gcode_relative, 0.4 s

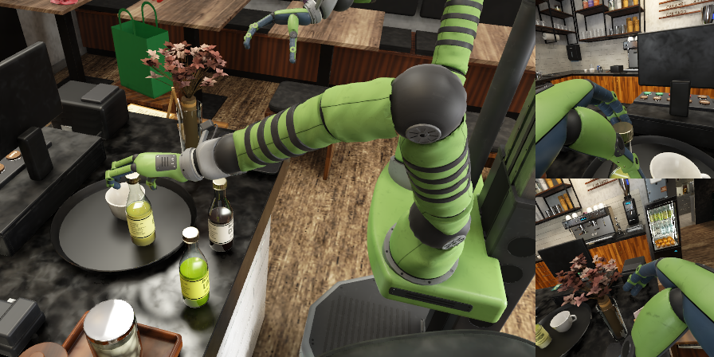R 529 -152 301, 22 74 -64, 98 -18 13, 118, tips 15 -28 141, 23 110 144, 6 110 144. L 696 330 166, 61 -20 -76, -70 -57 -42, 64, tips 15 -1 145, 23 -79 144, 6 -80 144. Camera 259 990 772, 17 -77 -61, -97 -25 4

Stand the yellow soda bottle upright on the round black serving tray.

T2 G91 G1 X-2.9 Y5.9 Z11.0 A0.0 B0.0 C0.0 S62.0
T2 M100 (thumb) 0.3 -1.0 0.3
